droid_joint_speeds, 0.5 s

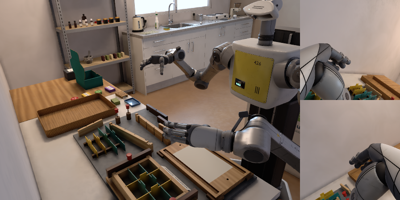R joints -16 40 49 133 -106 54 -126, 442 -405 1047, 69 61 -39, 72 -62 31, 104, tips 9 -10 133, 25 112 135, 7 113 135, -11 113 131. L joints 25 46 -7 120 82 -43 45, 630 175 1027, 3 -94 -35, -93 10 -34, 104, tips 9 10 133, 25 -112 135, 7 -113 135, -11 -113 131. Torso joints 619. Base. Camera 997 711 1449, -39 -81 -43, -89 45 -6

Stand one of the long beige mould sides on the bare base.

[0.00, 0.01, 0.01, 0.03, -0.02, 0.01, 0.03, 0.00, 0.000, 0.000, 0.000, 0.000, 0.000, 0.000, 0.000, 0.000, 0.000, 0.000, 0.000, 0.000, -0.02, 0.01, 0.02, 0.00, 0.03, 0.00, -0.02, 0.00, 0.000, 0.000, 0.000, 0.000, 0.000, 0.000, 0.000, 0.000, 0.000, 0.000, 0.000, 0.000, 0.000, 0.054, -0.208, 0.242]
